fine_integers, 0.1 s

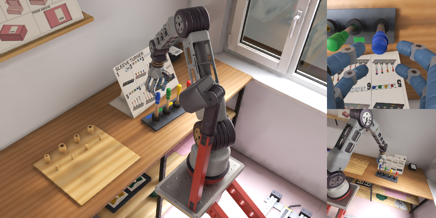R 731 -243 229, 0 0 -100, 8 100 0, 41, tips 18 -29 147, 18 28 147, -18 28 146, -18 -28 146. Base. Camera -217 962 1425, 45 -61 -65, -77 -64 6
73113,-24345,22946,1313,31341,-34,4132,1798,-2898,14663,1842,2833,14651,-1842,2791,14638,-1842,-2798,14636,0,0,0

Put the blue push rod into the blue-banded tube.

69135,-22323,24824,1312,31358,-20,4991,1798,-3344,14660,1842,3301,14648,-1842,3265,14645,-1842,-3270,14643,4,-9,1
